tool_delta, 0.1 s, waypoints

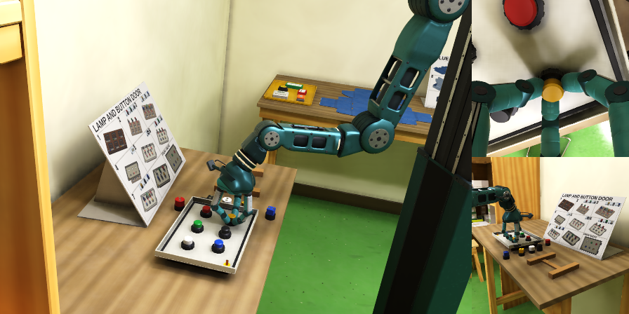R 52 650 1036, 0 100 -1, 95 0 31, 14, tips 0 -14 148, 19 11 151, -8 5 149. Base. Camera 696, 4 42 91, 100 -9 0

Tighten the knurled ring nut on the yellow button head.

R506500500500501500527t500485505i506503502m482510504 B500500500
